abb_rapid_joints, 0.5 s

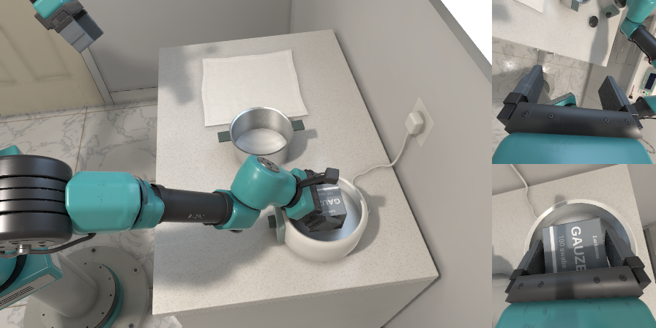R joints 22 35 96 -129 16 -64, 764 -526 91, 70 -32 -64, -41 -91 1, 94. L joints -43 11 108 -5 38 -151, 478 -36 337, 32 -52 -79, -32 -85 43, 94. Camera 435 -798 806, 27 52 -81, 86 -51 -4
T_ROB_R: MoveAbsJ [22.2,34.7,95.9,-129.0,16.4,-64.0], vmax, fine, tool0;
T_ROB_R: g_MoveTo 94.0;
T_ROB_L: MoveAbsJ [-42.6,11.0,108.1,-5.3,38.3,-151.2], vmax, fine, tool0;
T_ROB_L: g_MoveTo 94.0;

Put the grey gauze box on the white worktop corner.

T_ROB_R: g_MoveTo 87.6;
